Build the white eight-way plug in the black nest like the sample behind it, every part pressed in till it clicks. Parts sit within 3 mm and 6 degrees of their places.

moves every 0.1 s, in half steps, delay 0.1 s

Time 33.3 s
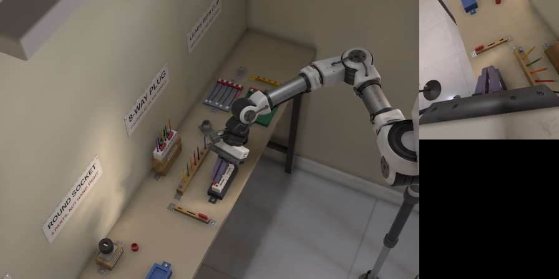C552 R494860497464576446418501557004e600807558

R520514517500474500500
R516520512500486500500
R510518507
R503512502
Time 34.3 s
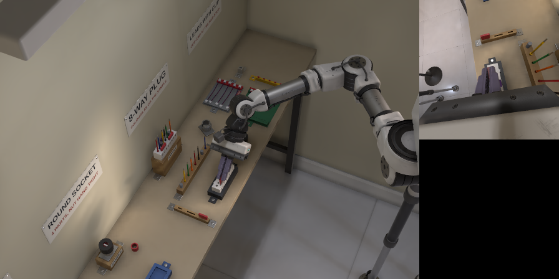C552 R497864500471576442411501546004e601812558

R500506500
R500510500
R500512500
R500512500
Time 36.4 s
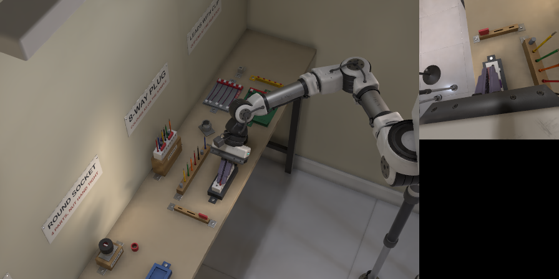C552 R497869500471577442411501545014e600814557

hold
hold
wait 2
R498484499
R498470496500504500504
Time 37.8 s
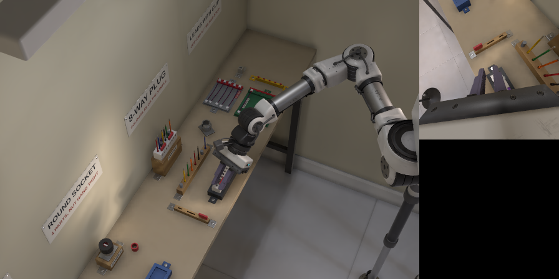C552 R494865493452577458435501576017e599795556

R492502477498540499500e468434480
R492502477498540499500
R491502479498540499500
R488502479499540502500
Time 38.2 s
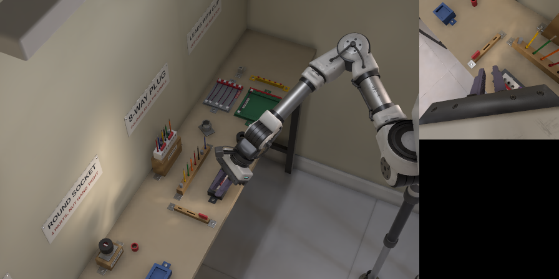C552 R492866488443577473459501591017e593788553

R488502479499542502500
R488502479500542500500e457542494
R488502479500542500500e447532484
R489502477500540500500e442526478
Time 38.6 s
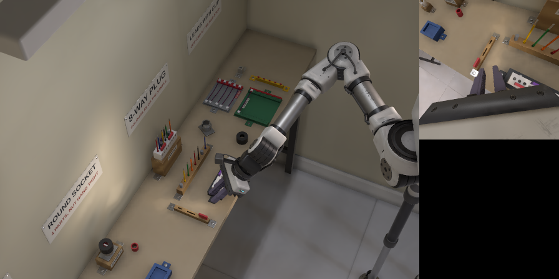C552 R490866484437577490486501599017e584797552

R489504477500540500500e440526477
R490504480500540500500e434522468
R490506480500540500500e436520466
R490508480500540500500e433518460
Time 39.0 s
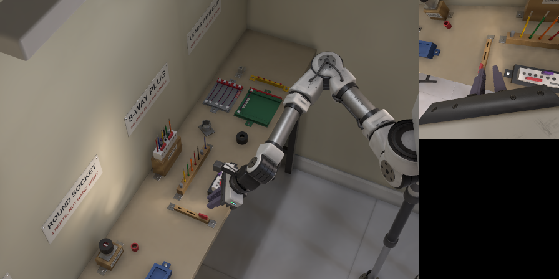C552 R488867480437577508515501599017e572802546

R488506479500540500500
R487506481500538500500
R486512482501530498500
R486514485501520498500
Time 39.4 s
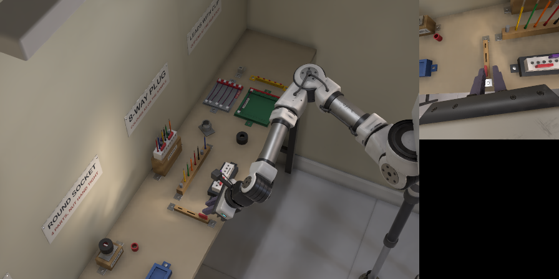C552 R485869475442578525541501591017e559806538

R489512492
hold
R497502500
R500502500
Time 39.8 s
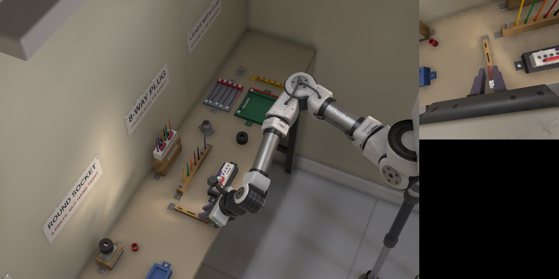C552 R483870474444578529546500589017e557807535

hold
hold
hold
R498510503
R495518504
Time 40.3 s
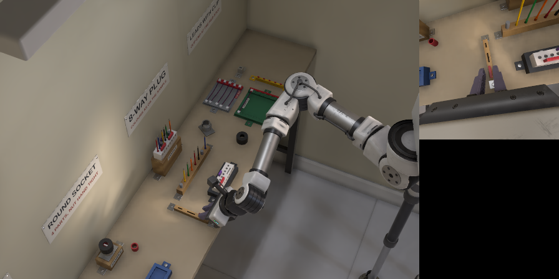C552 R483871474444578529546500589017e557807535

R494520505
R493514503
R496508502500500503500
hold
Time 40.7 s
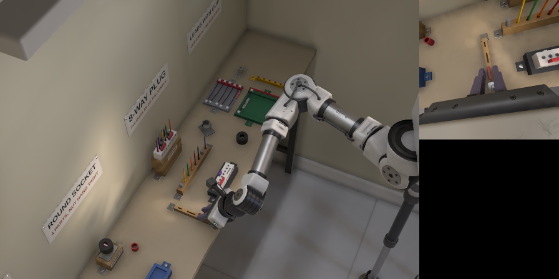C552 R482874475444578529546500589017e556809535

hold
R499500502500500500483
hold
R500500500
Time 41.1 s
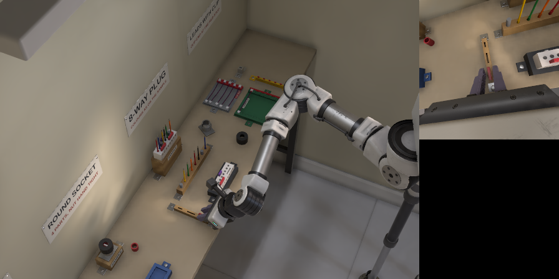C552 R482875475443577529546501589017e557809535

hold
hold
hold
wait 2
R499476502500496500500
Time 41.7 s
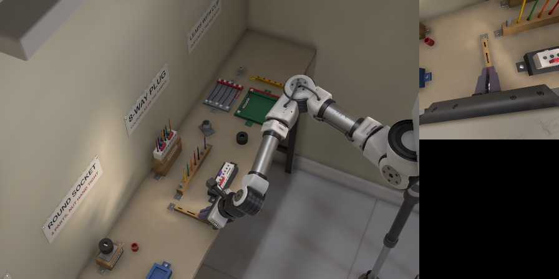C552 R482875475443577529546500589004e557809535

R500454503500488500500
R503448507500478500500
R506460512500468500500
R507466517500462500500
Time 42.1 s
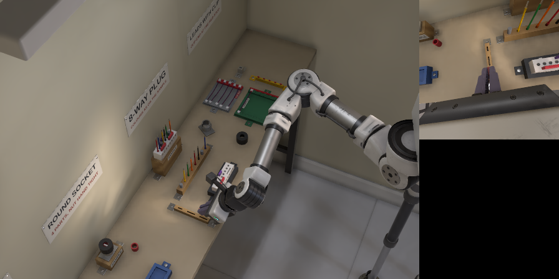C552 R482867476441577523536500593004e563803540

R512472521500462500500
R516478526498462499500
R518484530497462500500
R518492533499460502500
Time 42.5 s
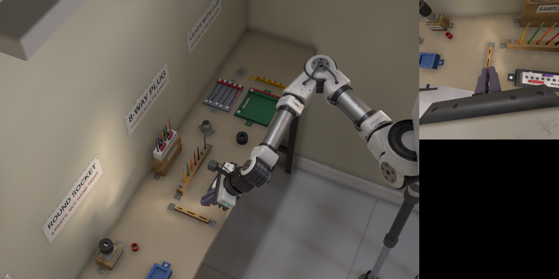C552 R485861480437577505510501600004e577799549

R518496533500460500500
R518500533501462498500e567472523
R520500534500462500500e563464515
R520500534500462500500e558466512
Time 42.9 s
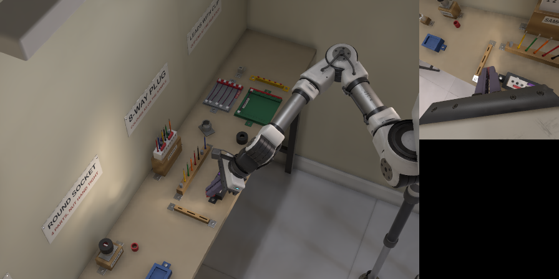C552 R489860487438577488482501598004e591794554

R520500534500462500500
R521502532500462500500
R520500534500462500500
R518500533500460500500
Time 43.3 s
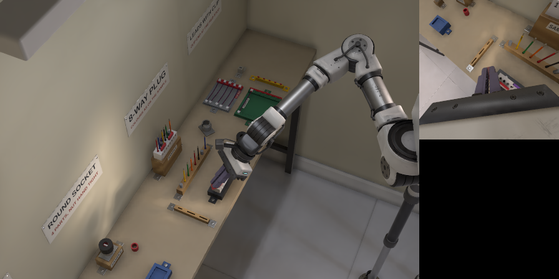C552 R493860494443577471457502590004e601789556

R518500533500460500500
R518502533500460500500
R518502533500462500500
R520502531500462500500
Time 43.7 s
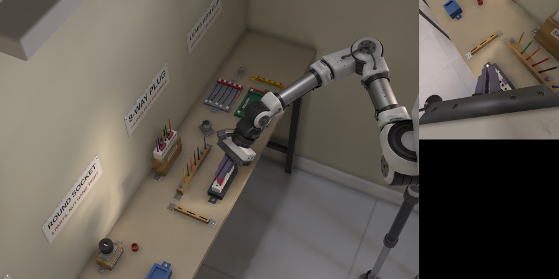C552 R497860501452576456434502575004e608800558

R520502531500460500500
R520504531500462500500
R520506531502464501500
R517514527502474501500
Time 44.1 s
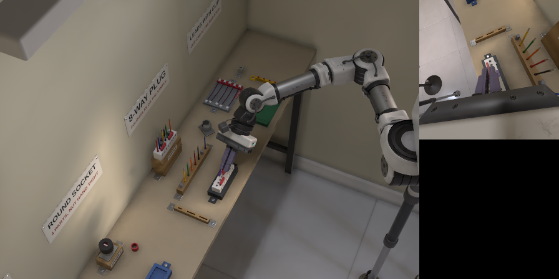C552 R501860507465576445416502555004e609810559

R512520521500486500500
R506518512
R502512504
hold
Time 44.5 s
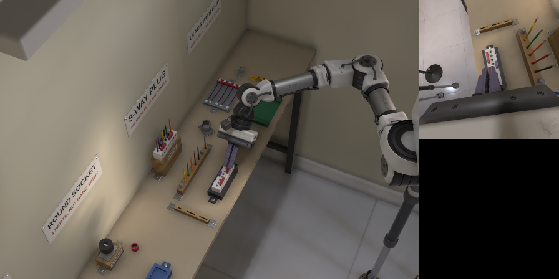C552 R503863511470575441411501546004e609813559

R500502500
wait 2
R500500500500498500500
R500502500
R500506500503498500500
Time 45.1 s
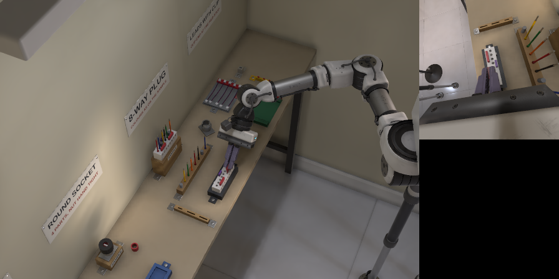C552 R503864511471576441411501546004e609813559

R499510502
R500512500
R500512500
R500512500
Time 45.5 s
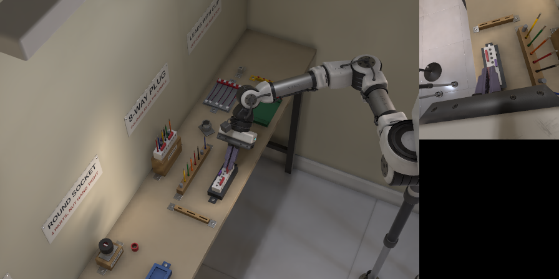C552 R503866511471576442411501546004e608814559

R500512500
R500514500
R500512500
R500512500
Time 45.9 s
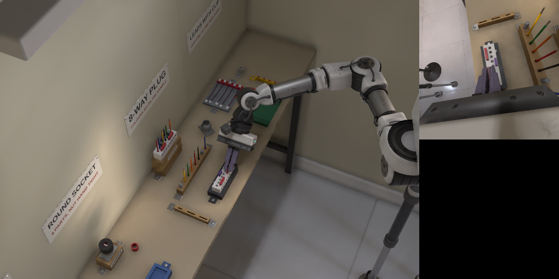C552 R503868511471576442411501546004e608815559

R500514500
R500520500
R500500500500500500500
R500500500
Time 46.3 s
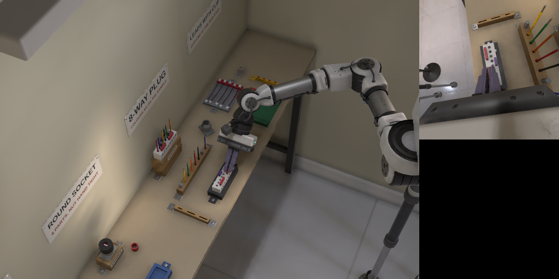C552 R503869511470576442411500546004e608816559

hold
hold
hold
hold
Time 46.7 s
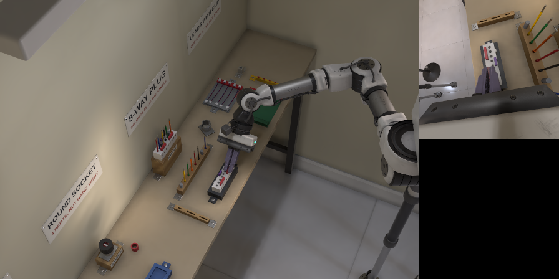C552 R503869511471576442411500546004e609816559

R500500500500500500510
R500500500500500500509
hold
hold
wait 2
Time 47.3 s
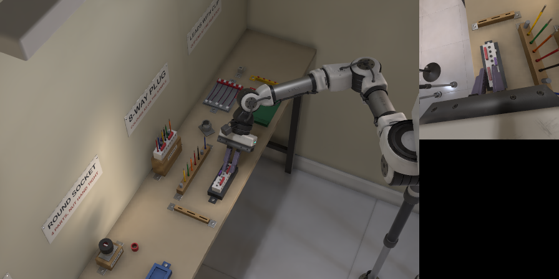C552 R503869511471576442411500546013e608815559

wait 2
R497484500
R493470500500502500503
R483472496500512500500
R477486491498524499500
R471496489500534500500
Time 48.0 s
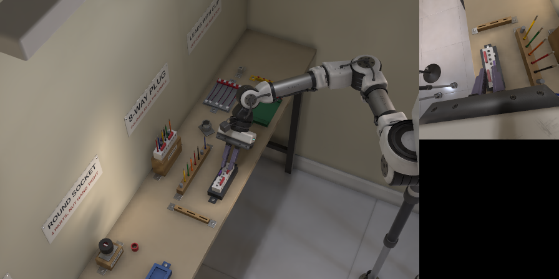C552 R500864510468576444414501550016e608812559

R473500490500538500500
R474500489500540500500
R475500490500540500500
R474500489500538500500
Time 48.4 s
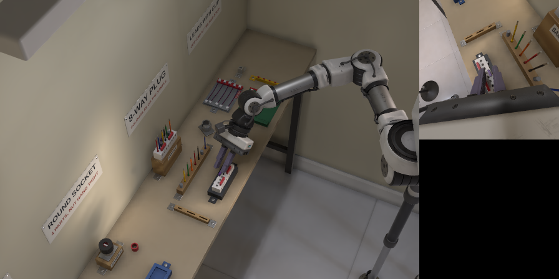C552 R494864508453576456433501574016e607804559

R474500489500538500500e477428491
R475500490500540500500
R475502490500540500500
R475502490500540500500
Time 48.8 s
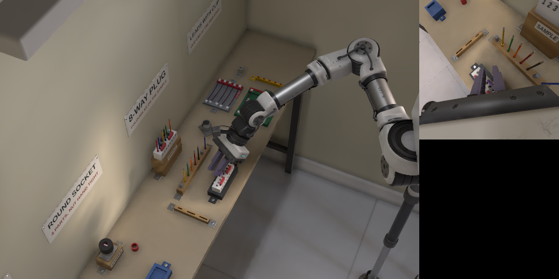C552 R490864506444577469453501588016e600789556

R474502489500540500500
R473500490500542500500
R473500490498542499500
R473500490499542502500e463530496
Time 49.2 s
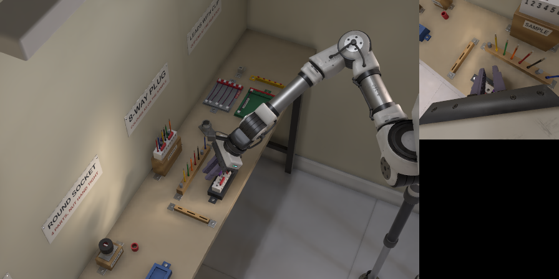C552 R484865504438577486479501598016e592786553

R473502490499540502500
R473502490500540500500
R473502490500542500500
R473504490500542500500
